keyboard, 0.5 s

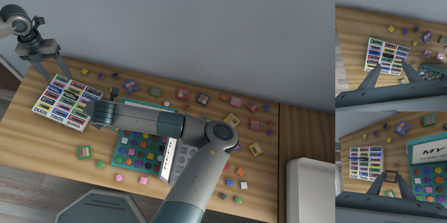R -199 858 306, -24 93 27, 84 34 -43, 49. L -376 805 463, 15 98 -16, 99 -14 5, 76. Camera 978, 7 93 37, 100 -7 0

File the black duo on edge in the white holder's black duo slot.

R> d17 r64 w33 i9 e8 j15 x11 L> d71 r62 s13 k12 q17 l2
